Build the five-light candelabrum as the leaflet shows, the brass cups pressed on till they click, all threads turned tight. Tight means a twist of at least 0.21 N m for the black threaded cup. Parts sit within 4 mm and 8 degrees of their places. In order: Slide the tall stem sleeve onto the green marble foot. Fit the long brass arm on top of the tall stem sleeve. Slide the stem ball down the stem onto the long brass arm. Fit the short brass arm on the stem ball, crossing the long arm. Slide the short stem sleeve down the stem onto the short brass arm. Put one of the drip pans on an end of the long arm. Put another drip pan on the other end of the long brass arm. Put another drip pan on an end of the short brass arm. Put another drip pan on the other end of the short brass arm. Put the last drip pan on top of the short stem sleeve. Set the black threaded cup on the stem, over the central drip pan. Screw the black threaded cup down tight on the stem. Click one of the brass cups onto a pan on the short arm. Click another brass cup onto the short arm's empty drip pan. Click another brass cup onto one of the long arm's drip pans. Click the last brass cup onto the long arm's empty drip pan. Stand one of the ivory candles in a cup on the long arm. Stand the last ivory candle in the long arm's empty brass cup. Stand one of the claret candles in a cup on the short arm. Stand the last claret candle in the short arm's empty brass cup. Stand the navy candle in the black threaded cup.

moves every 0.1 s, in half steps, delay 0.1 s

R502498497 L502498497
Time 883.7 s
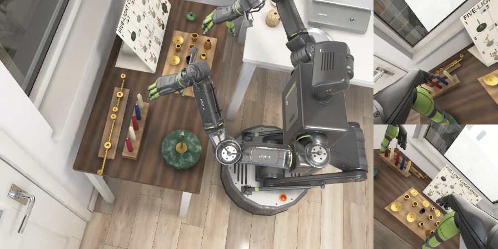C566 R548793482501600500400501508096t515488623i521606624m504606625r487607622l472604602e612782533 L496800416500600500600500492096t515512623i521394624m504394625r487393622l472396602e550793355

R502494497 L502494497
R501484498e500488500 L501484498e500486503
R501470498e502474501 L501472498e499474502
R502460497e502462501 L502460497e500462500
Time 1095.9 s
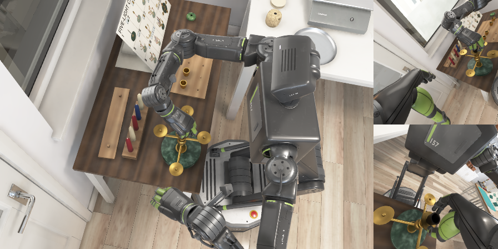C566 R511804380500600500591500458038t515521624i524573625m506574625r490540566l479540559e511774454 L505762301500600501576500435096t515512623i521394624m504394625r487393622l472396602e567762249

Rl500499500
hold
R503500500
hold
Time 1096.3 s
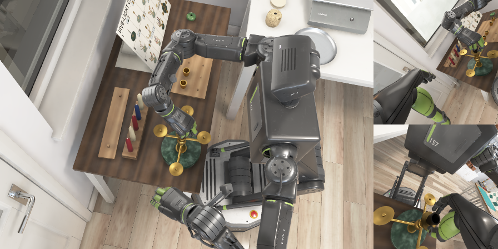C566 R511804379500600500591500458038t515521624i524573625m506574625r490540566l479539559e511774454 L505762301500600501576500435096t515512623i521394624m504394625r487393622l472396602e567762249

hold
Rt500501500i500498500m500499500
Rt500512500i500488500m500488500
R502500501500506500500
R502500501499544502500t500505499i499498499m500498499
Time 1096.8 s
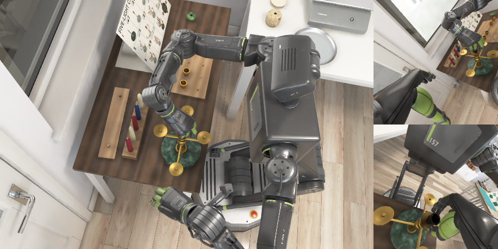C566 R511804379500600500590500456025t515526625i525565626m507566626r490540566l479539559e511774454 L505762301500600501576500435096t515512623i521394624m504394625r487393622l472396602e567762249

R502500504499584502500t501509497i499499499m500498498r500500498l500501498e522500571
R502500504500602500500t502516495i498496498m499495497r500500497l501500497
R503498502500604500500i499493498m499493497l501501497
R504498501497602500500t503515496i499491498m500491497r500500497l501501498
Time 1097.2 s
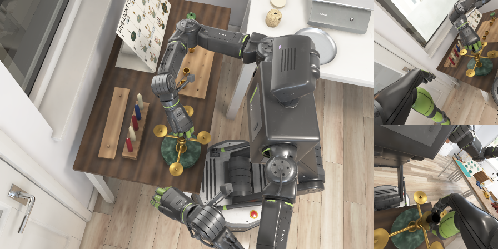C566 R511805379500600501541501409023t514529624i524566625m506567625r490540563l479539557e517774470 L505762302500600501576500434096t515512623i521394624m504394625r487393622l472396602e566762249

R504498501497598500500r500500497l500500498
R504498501497594500500i499492498l500500498
R504498501500592500500r500500497l500500498e504514505
R503498502500594500500e493540475
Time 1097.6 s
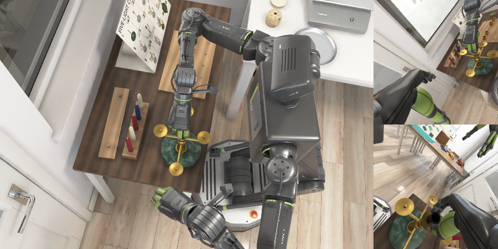C566 R512805379500600500479500402023t514529624i524566625m507567625r491540561l479540554e520771477 L505762301500600501576500435096t515512623i521394624m504394625r487393622l472396602e567762249

R502498501500598500500r500501497l500501498
R502498501499582502500
R502496501499544502500
Rr499501499l500501499
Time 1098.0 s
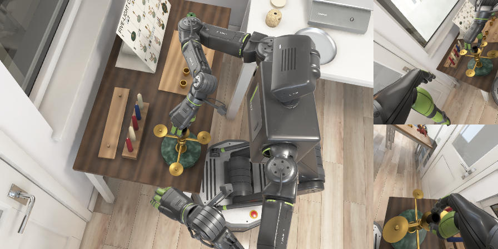C566 R512805379500600500425499433023t514528624i524565625m507567625r491541558l479541552e517776469 L505762301500600501576500435096t515512623i521394624m504394625r487393622l472396602e567762249

hold
Rt503510498i499495499m499495499r499501499l500501499
Rr500501499
Rm499495498
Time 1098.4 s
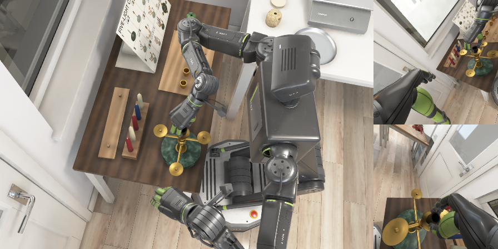C566 R512805379500600500425500434023t515528624i524566625m506567625r490542556l478542551e517776469 L505762301500600501576500435096t515512623i521394624m504394625r487393622l472396602e567762249

Rm500495498r500501499
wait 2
R502496504t501506499i499497499m500497499
R502496504500494500500t500501500i500499500m500499500
R502496504500458500500t500498500i500502500m500502500
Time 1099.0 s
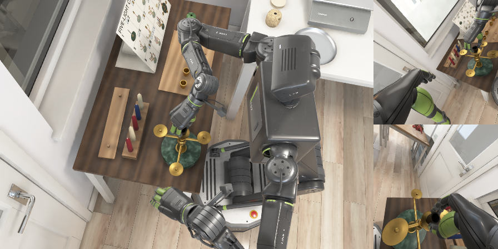C566 R512804379500600500426500433024t515528624i524566625m506567625r490543556l478542551e517776469 L505762301500600501576500435096t515512623i521394624m504394625r487393622l472396602e567762249

R502496504500420500500t500496500i500504500m500504500
R502498504500404500500t500493500i500507500m500507500r500499502l500499501e518490536
R502498504500404500500r500499504l500498504
R500498503500404500500t500497500i500503500m500502500r500497505l501497504
